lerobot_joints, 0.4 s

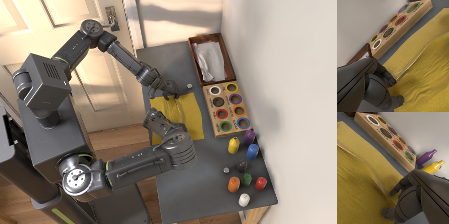R joints 97 12 -128 111 48 -75 131, 467 -32 16, 0 0 -100, 96 -28 0, 16, tips 12 19 104, 13 59 105, 5 37 62, -8 34 55, -18 33 50. L joints 80 50 -106 110 38 -49 67, 523 157 16, 0 0 -100, -96 28 -1, 16, tips 13 -19 104, 13 -59 105, 6 -36 62, -8 -34 56, -18 -33 50. Torso joints 687. Base. Camera 218 -659 1311, 17 50 -85, 91 -42 -6
{"right_j1.pos": 97.2, "right_j2.pos": 12.1, "right_j3.pos": -127.7, "right_j4.pos": 111.1, "right_j5.pos": 48.3, "right_j6.pos": -74.8, "right_j7.pos": 130.9, "right_grip.pos": 20, "right_thumb_x.pos": 12.4, "right_thumb_y.pos": 19.2, "right_thumb_z.pos": 104.2, "right_index_x.pos": 12.7, "right_index_y.pos": 59.2, "right_index_z.pos": 105.2, "right_middle_x.pos": 5.5, "right_middle_y.pos": 36.5, "right_middle_z.pos": 62.4, "right_ring_x.pos": -7.9, "right_ring_y.pos": 34.1, "right_ring_z.pos": 55.1, "right_little_x.pos": -17.9, "right_little_y.pos": 33.1, "right_little_z.pos": 49.8, "left_j1.pos": 79.6, "left_j2.pos": 49.8, "left_j3.pos": -106.1, "left_j4.pos": 109.7, "left_j5.pos": 38.2, "left_j6.pos": -48.8, "left_j7.pos": 66.8, "left_grip.pos": 20, "left_thumb_x.pos": 12.5, "left_thumb_y.pos": -19.1, "left_thumb_z.pos": 104.2, "left_index_x.pos": 12.8, "left_index_y.pos": -59.3, "left_index_z.pos": 105.3, "left_middle_x.pos": 5.6, "left_middle_y.pos": -36.3, "left_middle_z.pos": 61.9, "left_ring_x.pos": -8.0, "left_ring_y.pos": -34.2, "left_ring_z.pos": 55.6, "left_little_x.pos": -17.6, "left_little_y.pos": -33.1, "left_little_z.pos": 50.1, "t1.pos": 687.5, "forward.pos": 0.0, "left.pos": 0.0, "turn_left.pos": 0.0}

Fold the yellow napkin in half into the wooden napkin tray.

{"right_j1.pos": 96.9, "right_j2.pos": 11.9, "right_j3.pos": -127.8, "right_j4.pos": 111.4, "right_j5.pos": 47.9, "right_j6.pos": -75.2, "right_j7.pos": 131.4, "right_grip.pos": 21, "right_thumb_x.pos": 12.6, "right_thumb_y.pos": 18.6, "right_thumb_z.pos": 104.3, "right_index_x.pos": 12.5, "right_index_y.pos": 60.0, "right_index_z.pos": 105.0, "right_middle_x.pos": 5.5, "right_middle_y.pos": 36.5, "right_middle_z.pos": 62.4, "right_ring_x.pos": -7.9, "right_ring_y.pos": 34.1, "right_ring_z.pos": 55.1, "right_little_x.pos": -17.7, "right_little_y.pos": 33.1, "right_little_z.pos": 49.9, "left_j1.pos": 79.2, "left_j2.pos": 50.2, "left_j3.pos": -106.1, "left_j4.pos": 110.2, "left_j5.pos": 37.7, "left_j6.pos": -48.8, "left_j7.pos": 67.1, "left_grip.pos": 20, "left_thumb_x.pos": 12.6, "left_thumb_y.pos": -19.0, "left_thumb_z.pos": 104.2, "left_index_x.pos": 12.7, "left_index_y.pos": -59.4, "left_index_z.pos": 105.3, "left_middle_x.pos": 5.5, "left_middle_y.pos": -36.3, "left_middle_z.pos": 62.0, "left_ring_x.pos": -8.1, "left_ring_y.pos": -34.2, "left_ring_z.pos": 55.7, "left_little_x.pos": -17.5, "left_little_y.pos": -33.1, "left_little_z.pos": 50.2, "t1.pos": 687.5, "forward.pos": 0.1, "left.pos": 0.0, "turn_left.pos": 0.0}
